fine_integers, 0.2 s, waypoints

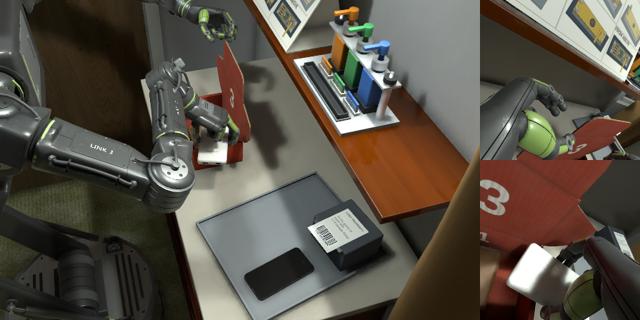R 471 -61 919, 1 -1 -100, 95 -33 1, 67, tips 15 6 125, 23 88 126, 6 87 125, -10 42 56, -22 42 51. L 564 201 1042, -2 -97 -25, -100 2 1, 34, tips 15 -22 124, 23 -71 125, 6 -72 126, -10 -40 66, -22 -39 59. Base. Camera 262 -930 1781, 21 66 -72, 96 -29 1
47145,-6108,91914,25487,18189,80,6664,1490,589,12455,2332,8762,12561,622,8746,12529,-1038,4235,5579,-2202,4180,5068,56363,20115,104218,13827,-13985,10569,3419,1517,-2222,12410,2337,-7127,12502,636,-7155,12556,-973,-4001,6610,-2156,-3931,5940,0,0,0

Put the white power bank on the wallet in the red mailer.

47871,3083,91914,23222,20997,260,5250,1641,3000,12233,2245,7643,12547,610,7396,12319,-1060,4258,5564,-2131,4100,5133,56294,20060,104283,13851,-14175,10511,3357,1536,-2302,12427,2335,-7131,12500,633,-7218,12545,-977,-4011,6566,-2108,-3921,5874,-47,75,3
